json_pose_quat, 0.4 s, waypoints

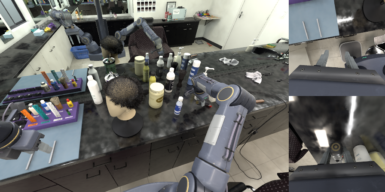R 520 -593 57, -6 -36 -93, 100 2 -7, 35. L 334 269 262, 16 -4 -99, -26 -96 0, 50. Base. Camera 52 -25 682, 71 -22 -67, -29 -96 0
{"right": {"position": [0.520, -0.593, 0.057], "rotation": [0.106, 0.682, 0.708, -0.152], "gripper": 0.035}, "left": {"position": [0.334, 0.269, 0.262], "rotation": [0.011, 0.987, -0.133, 0.085], "gripper": 0.050}, "base": [0.000, 0.000, 0.000]}

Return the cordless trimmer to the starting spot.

{"right": {"position": [0.521, -0.582, 0.032], "rotation": [0.103, 0.681, 0.709, -0.148], "gripper": 0.000}}
